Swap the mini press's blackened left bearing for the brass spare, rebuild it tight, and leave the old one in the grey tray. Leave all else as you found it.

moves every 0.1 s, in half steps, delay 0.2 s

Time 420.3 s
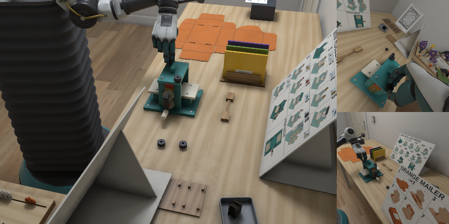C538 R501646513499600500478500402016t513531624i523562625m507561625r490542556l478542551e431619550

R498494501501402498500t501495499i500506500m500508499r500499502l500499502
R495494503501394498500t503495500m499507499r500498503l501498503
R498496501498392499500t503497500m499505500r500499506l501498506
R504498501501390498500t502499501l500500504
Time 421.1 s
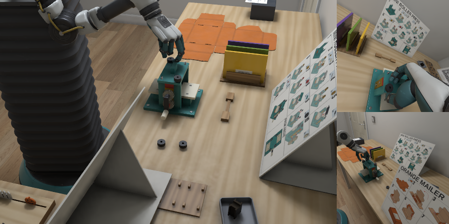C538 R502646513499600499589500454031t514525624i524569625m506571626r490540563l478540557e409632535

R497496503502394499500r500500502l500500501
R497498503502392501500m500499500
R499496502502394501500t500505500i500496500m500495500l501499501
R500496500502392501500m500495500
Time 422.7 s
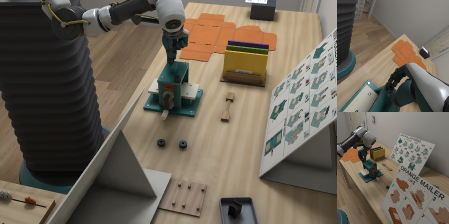C538 R502646513500600500515500599015t514531624i524562625m506560625r490540563l479539557e426614509

R497498503499596498500t502513497r500500497l500500498
R497496503501596498500t503515496i499494498m500493497l500500498
R499498504500598500500t503517495i499493498m500492497r500501498l500501498
R499498504500598500500t504517494m500491496l500501498
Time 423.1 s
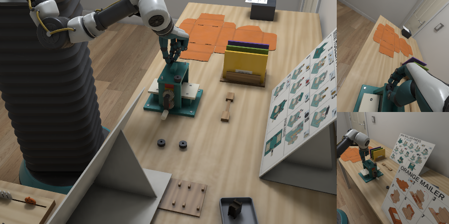C538 R502646513500600499564501577015t514531624i524562625m506561625r490540559l479539554e414621507

R499498504498598499500r500501499
R501498504498590499500t506517495i498493498r500501499l500501499
R501496502498580499500
R499496502498564501500t509518495r499501499l500501499
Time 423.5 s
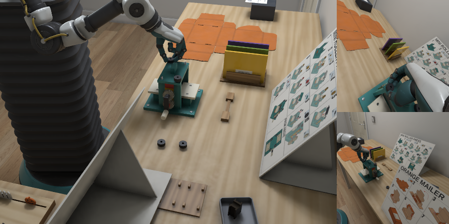C538 R501646513500600500600500506015t511531624i524561625m507561625r490541557l479541552e406631524

R499498502498550501500
R499498502498532501500t511518495r499501499
hold
hold
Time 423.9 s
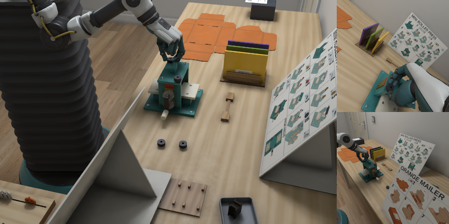C538 R501646513500600500593500464015t511531624i524561625m507562625r490542556l478542551e408632535

Rt510518494m499490496r500501500
R499498502500502500500
hold
hold
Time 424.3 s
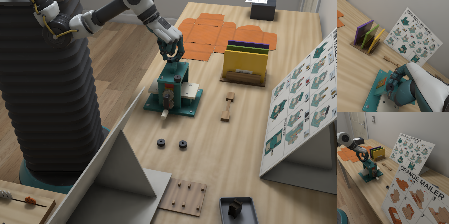C538 R501646513500600500592500461015t513531624i524561625m506561625r490542556l478542551e408632536

R500498500500526500500
R500498500500550500500
R499496502499560502500
R499496502498558501500t510518494
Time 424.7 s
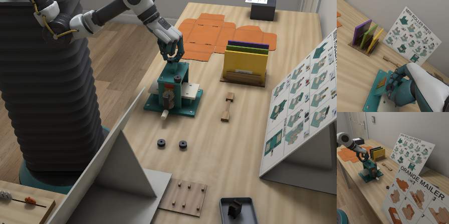C538 R501646513500600500586500450014t514531624i524561625m506561625r490543556l478542551e410632540

R500498500498538499500
hold
hold
hold
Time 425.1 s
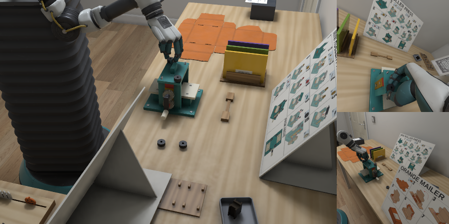C538 R502646513500600500566500425015t513531624i524560625m506562626r490543556l478542551e413630546

R498498499499526502500
R498498499499552502500
R501498502500560500500
R499498502500558500500
